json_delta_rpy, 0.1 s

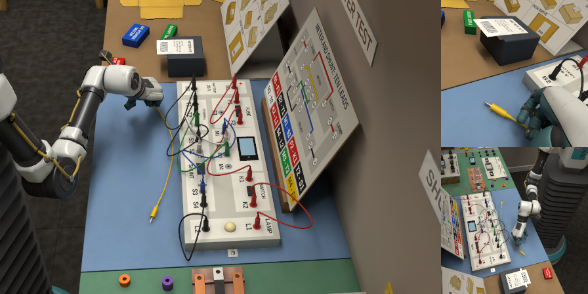R 502 -301 38, 17 29 -94, 84 -54 -1, 23, tips 16 20 107, 16 73 108, 6 44 75, -10 40 67, -22 39 59. Base. Camera -709 -829 1131, 70 17 -69, 26 -96 3

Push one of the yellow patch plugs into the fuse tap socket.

{"arm": {"position": {"x": 3.4, "y": -2.0, "z": -1.5}, "rotation": {"roll": 1.1, "pitch": -0.9, "yaw": -0.9}, "grip": 0.12, "thumb": {"thumb_x": 0.4, "thumb_y": 3.8, "thumb_z": -0.2}, "index": {"index_x": 0.3, "index_y": 4.3, "index_z": 0.1}}}
